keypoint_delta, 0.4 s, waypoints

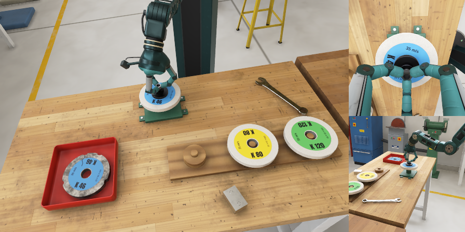R -106 585 608, 0 100 0, 40 0 91, 14, tips 0 -16 135, 13 8 135, -13 8 135. Base. Camera 697, -7 77 63, 100 9 0

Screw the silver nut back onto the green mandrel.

R500501500496500522504500477t500505497i493496496m507495495 B500500500
